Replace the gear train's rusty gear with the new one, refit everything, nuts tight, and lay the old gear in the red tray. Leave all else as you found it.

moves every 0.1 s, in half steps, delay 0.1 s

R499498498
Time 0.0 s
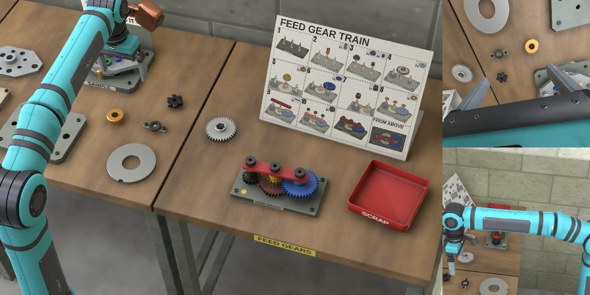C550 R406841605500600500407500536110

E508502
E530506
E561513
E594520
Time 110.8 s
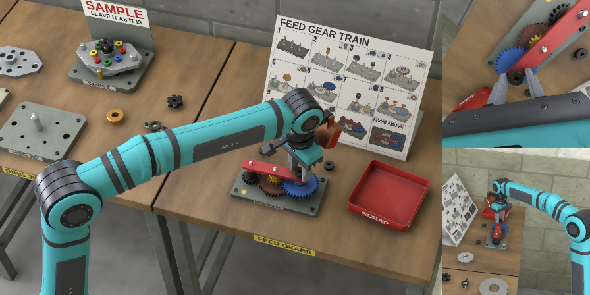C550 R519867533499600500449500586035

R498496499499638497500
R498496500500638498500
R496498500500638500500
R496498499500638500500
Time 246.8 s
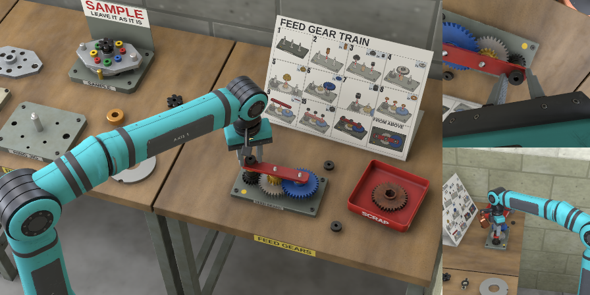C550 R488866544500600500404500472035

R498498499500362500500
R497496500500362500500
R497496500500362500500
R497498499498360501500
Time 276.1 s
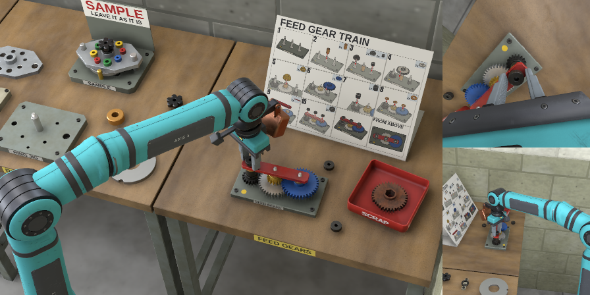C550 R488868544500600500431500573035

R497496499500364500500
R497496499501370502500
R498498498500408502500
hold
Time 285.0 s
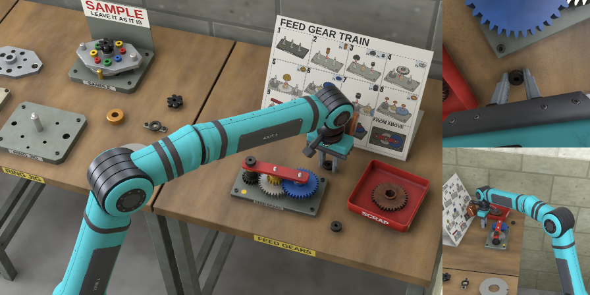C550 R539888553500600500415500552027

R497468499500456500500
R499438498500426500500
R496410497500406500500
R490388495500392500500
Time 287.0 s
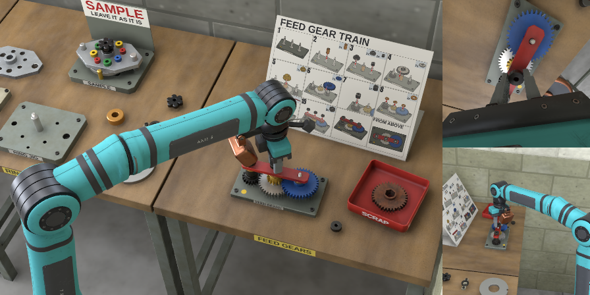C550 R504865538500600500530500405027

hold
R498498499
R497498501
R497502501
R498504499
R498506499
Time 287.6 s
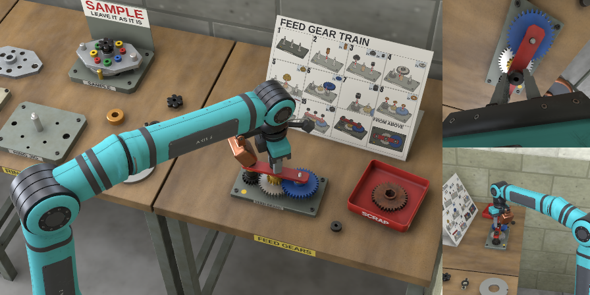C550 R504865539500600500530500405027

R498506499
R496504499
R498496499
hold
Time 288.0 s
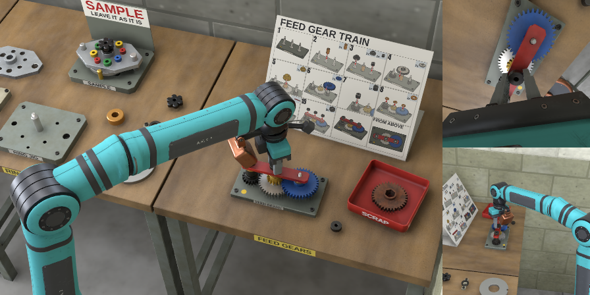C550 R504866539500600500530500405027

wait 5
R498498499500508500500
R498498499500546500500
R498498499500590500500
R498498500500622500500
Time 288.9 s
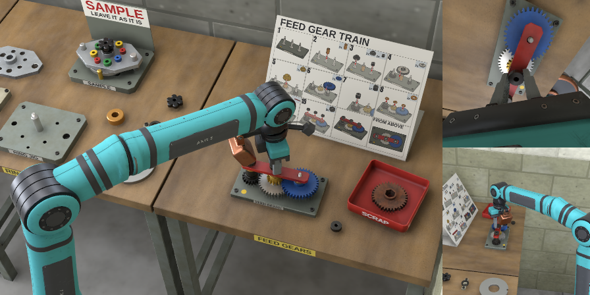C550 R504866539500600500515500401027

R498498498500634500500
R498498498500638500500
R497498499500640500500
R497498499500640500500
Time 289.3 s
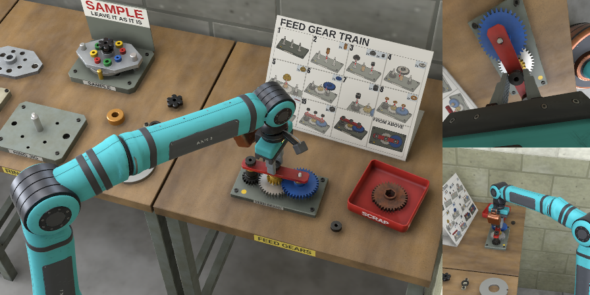C550 R504866538500600500440500420027

R497498500500638500500
R498498499500638500500
R498498499500638500500
R498498500500638500500
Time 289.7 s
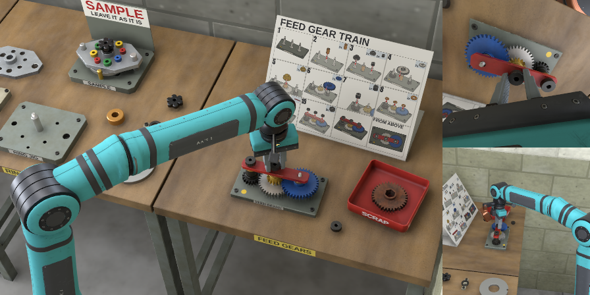C550 R504866538500600500400500491027

R498498498500638500500
R498498499500638500500
R497498499500640500500
R497498500500640500500
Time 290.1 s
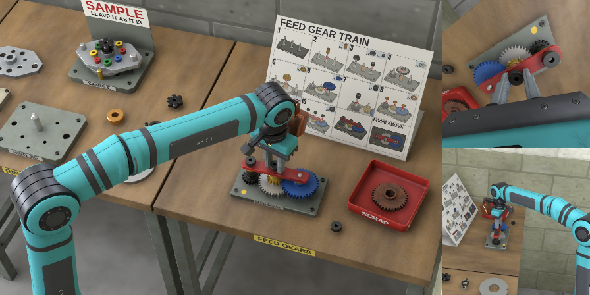C550 R504866538500600500427500568027

R498498499500638500500
R498498499500638500500
R498498499500638500500
R498498500500638500500
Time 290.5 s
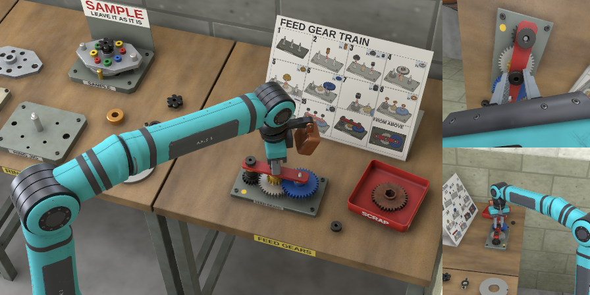C550 R504866539500600500502500600027

R498498498500638500500
R497498499500638500500
R497498499500640500500
R499498499500640500500
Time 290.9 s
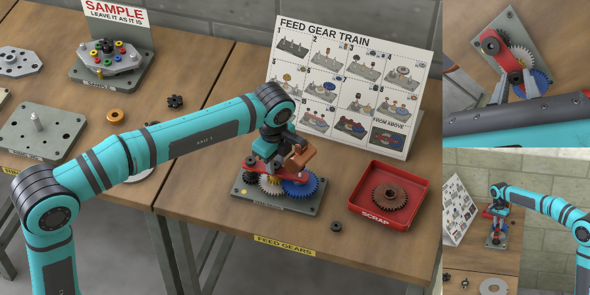C550 R504866539500600500575500566027

R498498499500638500500
R498498499500638500500
R498498498500638500500
R498498498500638500500
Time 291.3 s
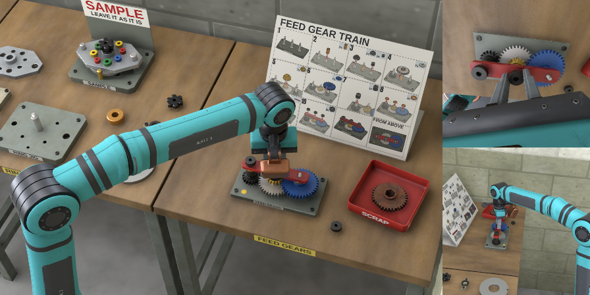C550 R504866539500600500599500488027

R498498499500630500500
R497498499500592500500
R497498500500548500500
hold
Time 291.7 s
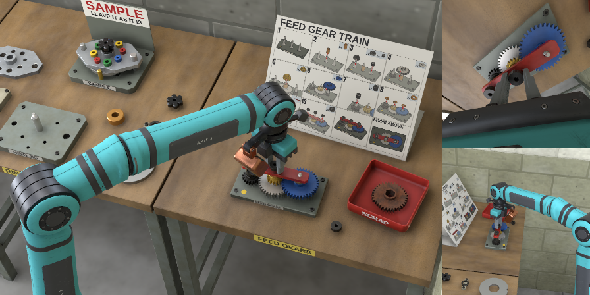C550 R504866539500600500569500428027

hold
hold
R497498497500500500510
R497498497500494500508
R497498497500454500500
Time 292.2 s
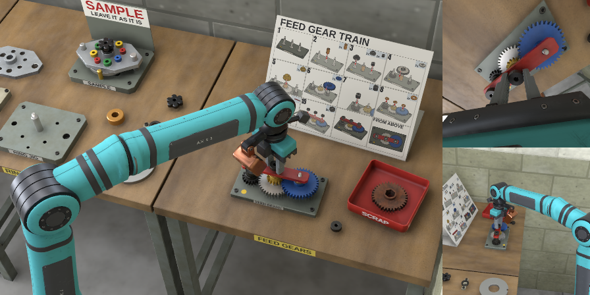C550 R504866539500600500566500425028

R499496499500410500500
R497496500500376500500
R497496500500366500500
R497496499500362500500
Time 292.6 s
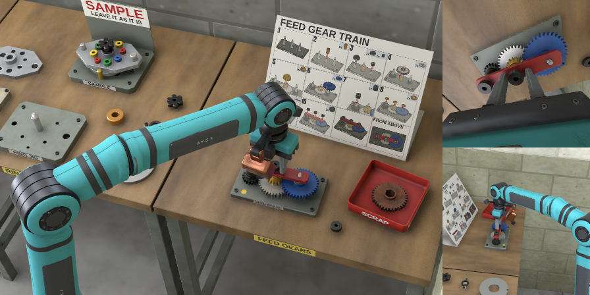C550 R504866538500600500591500459035

R498496498500362500500
R498498498500362500500
R496498499500362500500
R496498498501362498500
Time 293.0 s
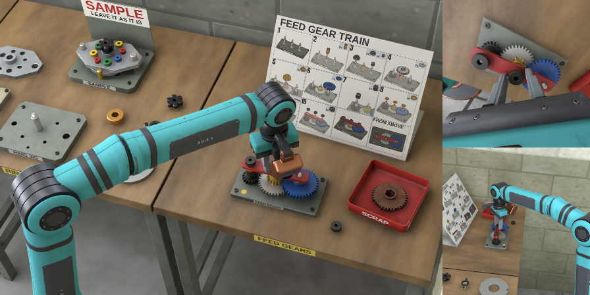C550 R504866538500600500592501540035

R497496500501360498500
R499496499501360499500
R497496499500362500500
R497498499500362500500
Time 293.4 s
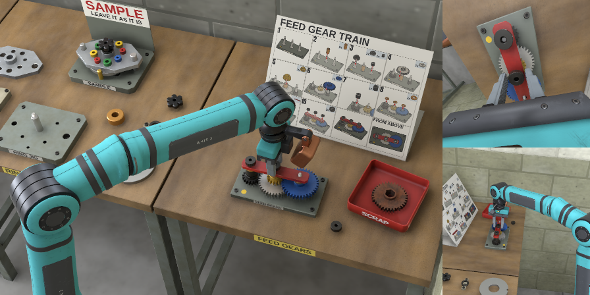C550 R503866539500600500531500595035

R498498498500362500500
R498498498500362500500
R499496497502362501500
R497496498502362501500
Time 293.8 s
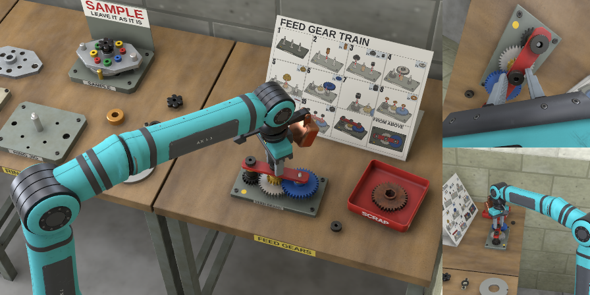C550 R504866538500600500450500587035

R497496500501362501500
R497498500500362500500
R497498499500362500500
R498498498500362500500
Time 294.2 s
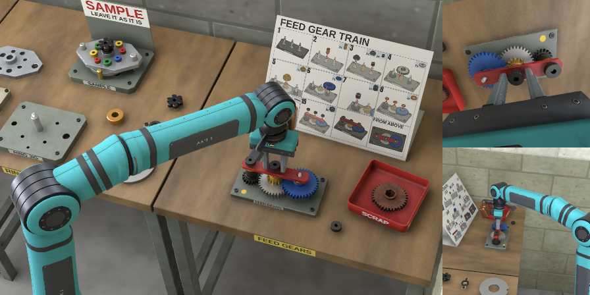C550 R503866538500600500402500521035

R498496498500362500500
R498496500500360500500
R498496499500360500500
R498498499500362500500
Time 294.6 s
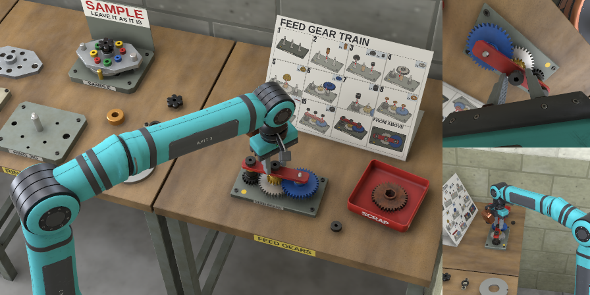C550 R503866538500600500419500442035

R497498500500362500500
R497498499500362500500
R497496499500370500500
R498496498500408500500
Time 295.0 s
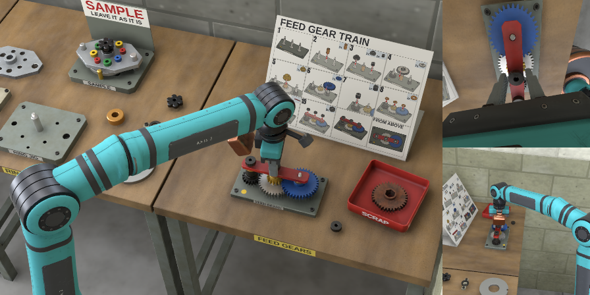C550 R503866538500600500489500401035

R498496500500452500500
R498498500
R498498499500498500489
hold
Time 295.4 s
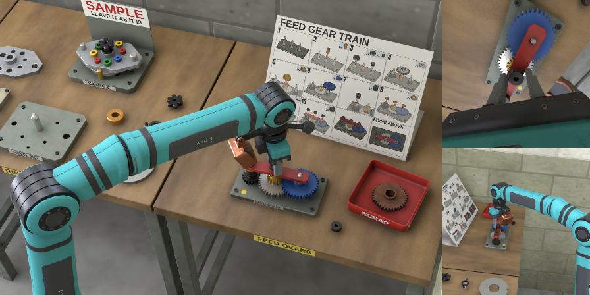C550 R504866538500600500530500405035

hold
hold
R496498499500508500495
R496498499500546500500
R496498499500590500500
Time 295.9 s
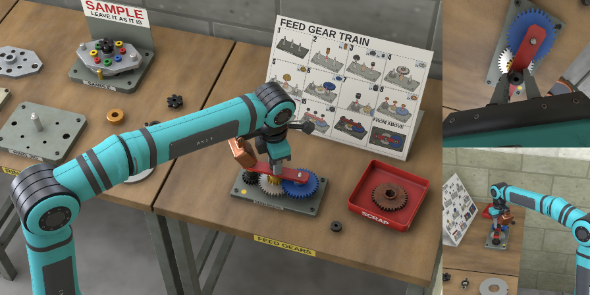C550 R504866539500600500529500404027

R497498497500624500500
R496498498500636500500
R498498498500638500500
R497498499500638500500
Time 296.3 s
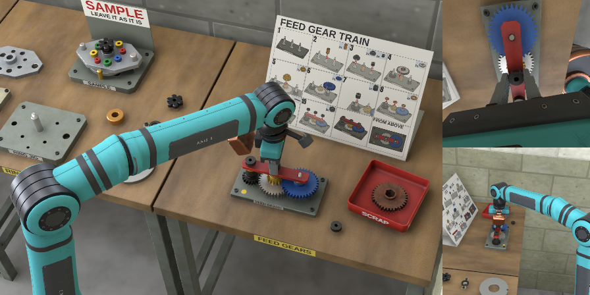C550 R504866538500600500467500406027

R497498499500638500500
R496498498500638500500
R497498498500638500500
R496498498500638500500
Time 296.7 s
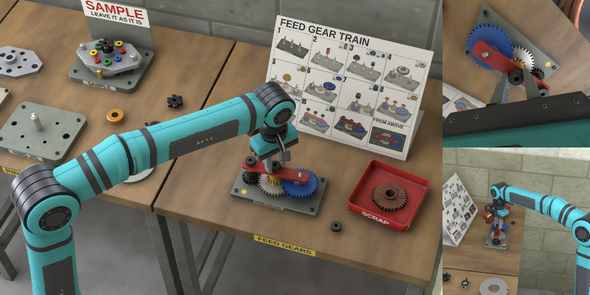C550 R504866538500600500408500461027

R496498497500638500500
R498498498500638500500
R498498499500640500500
R497498499500640500500
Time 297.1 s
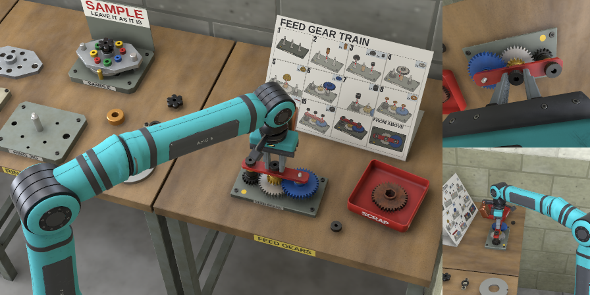C550 R504866538500600500409500542027

R497498500500638500500
R498498499498638499500
R496498498498638499500
R498498499500638500500
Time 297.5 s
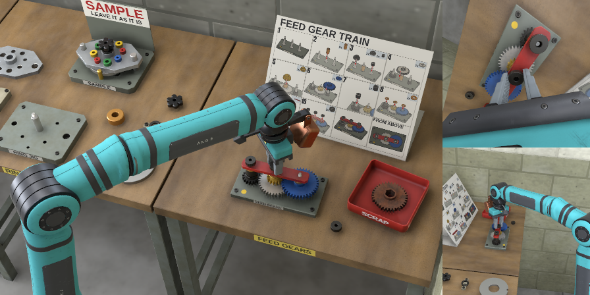C550 R503866538500600500471500596027

R498498498500638500500
R498498498500638500500
R497498499498640501500
R496498498498640501500
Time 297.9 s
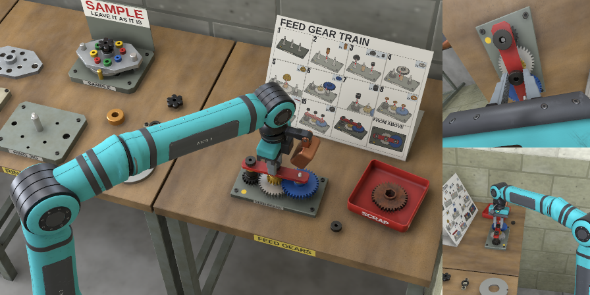C550 R504867539500600501552500586027

R497498497500638500500
R497498498500638500500
R496498498500638500500
R496498497498638502500
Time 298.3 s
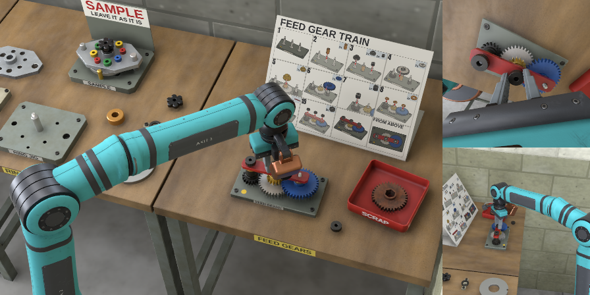C550 R504867539500600501598500519027

R498498498500638502500
R498498499500632502500
R497498499500592500500
R497498500500548500500
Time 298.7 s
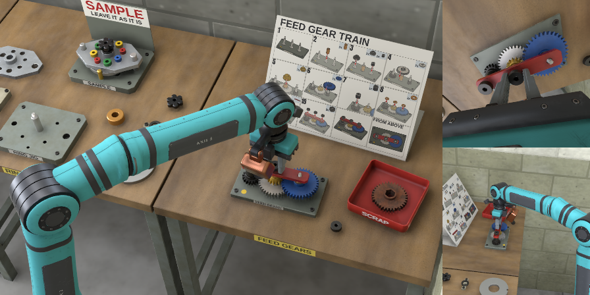C550 R503867538500600500580500440027

hold
hold
hold
R498498499500500500510
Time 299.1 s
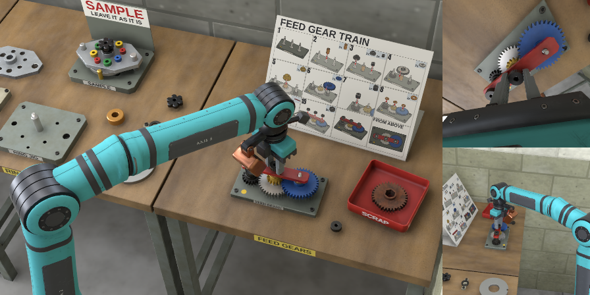C550 R503867538500600500566500425027

R498498499500500500508
hold
hold
R496496499500492500500
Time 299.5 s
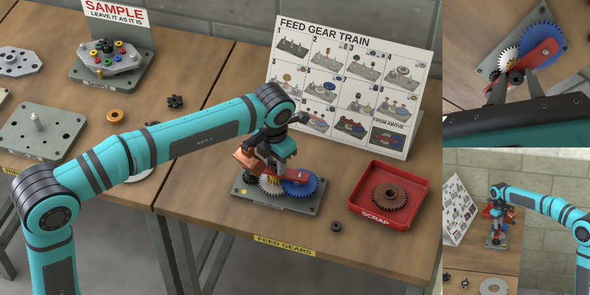C550 R504867538500600500566500425035

R496496499500454500500
R497496500500410500500
R499496499500376500500
R499496498500364500500
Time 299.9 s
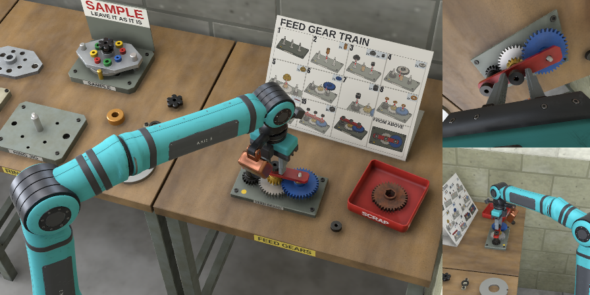C550 R503867539500600500587500450035

R497496499500362500500
R498498498500362500500
R496498500500362500500
R496498499500362500500
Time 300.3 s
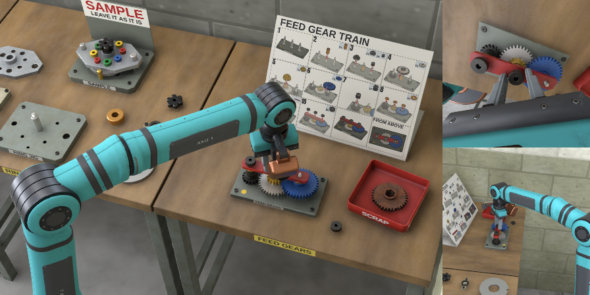C550 R504867538500600500595500531035

R496496498501362498500
R498496499501362498500
R499496499501362499500
R499498498500362500500
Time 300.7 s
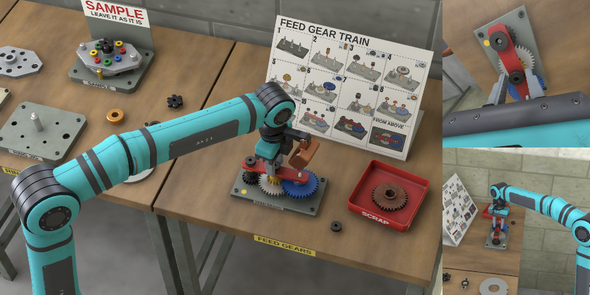C550 R503867538500600500541500591035

R497498499500360500500
R498498498500360500500
R496496500500362500500
R496496499502362501500
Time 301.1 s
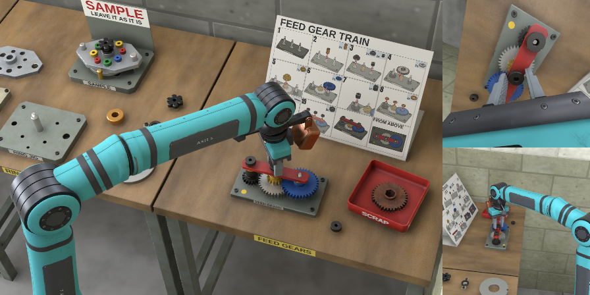C550 R504867538500600500459500591035

R497496498502362501500
R499498499501362501500
R499498498500362500500
R497498499500362500500
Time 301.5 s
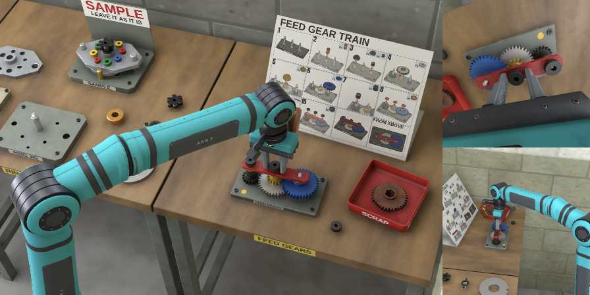C550 R503867538500600500405500531035

R498496498500362500500
R498496498500362500500
R498496500500362500500
R498498499500362500500
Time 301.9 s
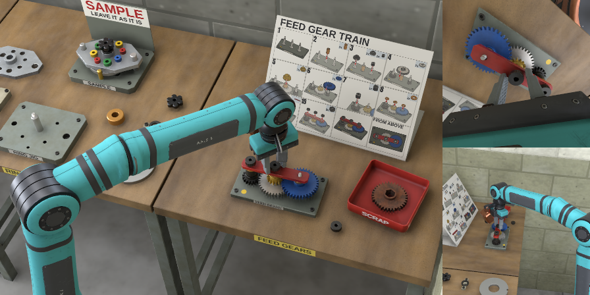C550 R504867538500600500413500450035

R498498499500360500500
R499498499500360500500
R497496499500362500500
R497496499500370500500
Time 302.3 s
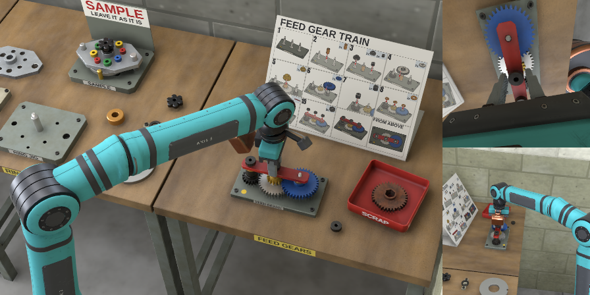C550 R504867538500600500479500402035

R498496500500408500500
R498498500
hold
R496498499500498500489
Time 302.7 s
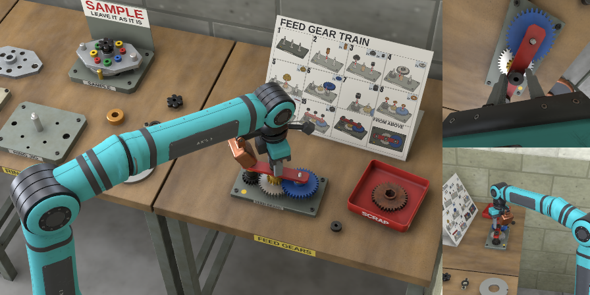C550 R504867538500600500529500404035

hold
hold
hold
R496496499500508500495
R496496499500546500500
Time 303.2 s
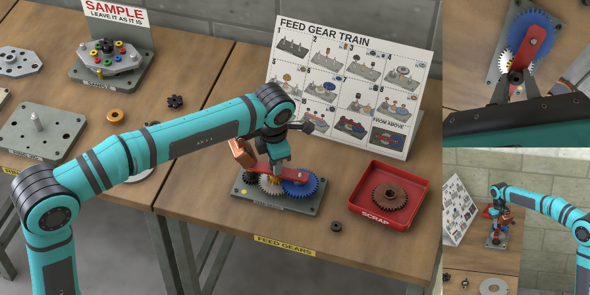C550 R504867539500600500529500404027

R496496499500590500500
R497496497500624500500
R496498498500636500500
R498498498500638500500
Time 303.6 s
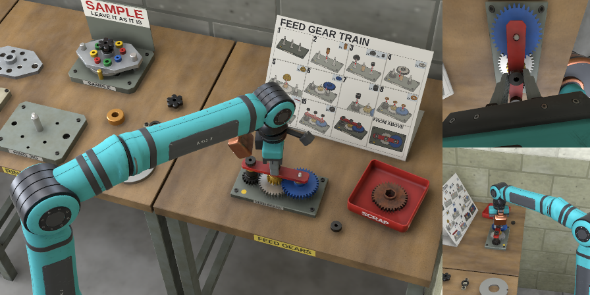C550 R504867538500600500477500403027

R497498499500640500500
R497498499500640500500
R497498500500640500500
R497498498500638500500
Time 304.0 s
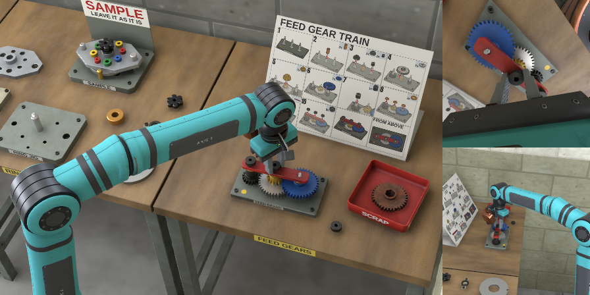C550 R504867538500600500412500452027

R496498498500638500500
R498498500500638500500
R498498498500638500500
R498498499500638500500
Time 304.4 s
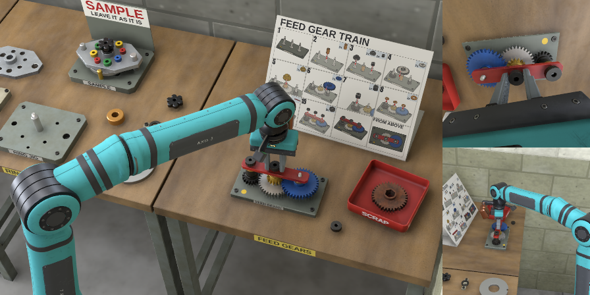C550 R504867538500600500406500533027

R497498499500638500500
R497498500500638500500
R498498499498638499500
R498498499498640499500
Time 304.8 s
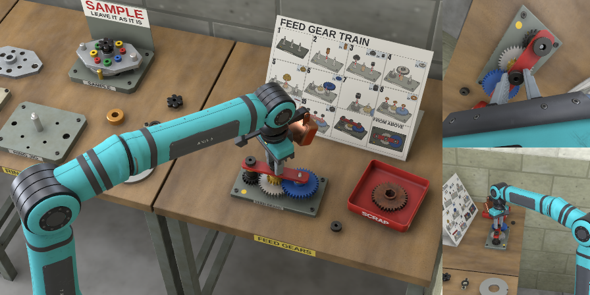C550 R504867538500600500461500592027

R498498499500640500500
R498498498500638500500
R498498498500638500500
R497498499497638499500
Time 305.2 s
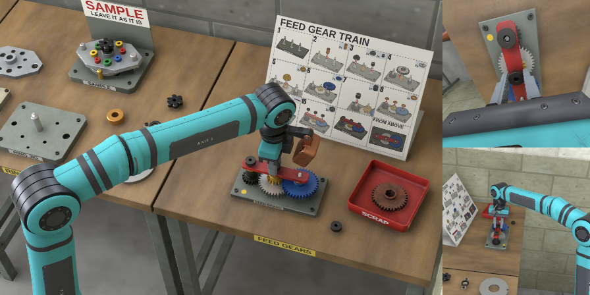C550 R504867539500600501543500591027

R497498499497638499500
R497498497500638500500
R497498498500638500500
R496498498500640500500
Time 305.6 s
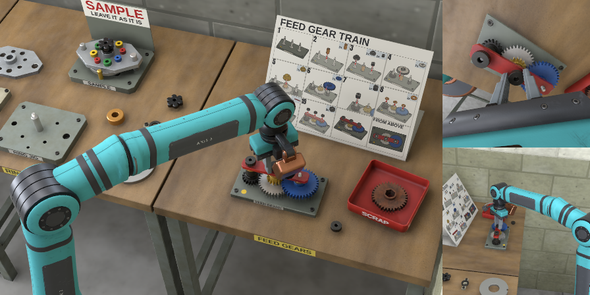C550 R504867539500600500596500529027

R498498498500640500500
R498498498500638500500
R498498499500630500500
R497498499500592500500
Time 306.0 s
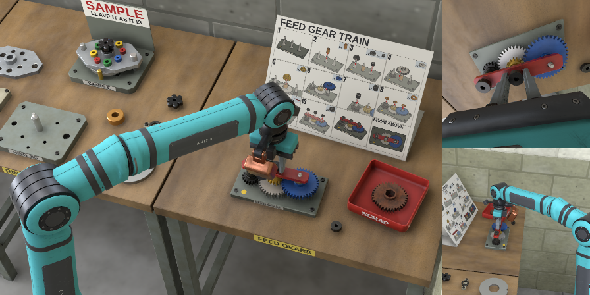C550 R504867539500600500586500448027

R497498500500548500500
hold
hold
hold
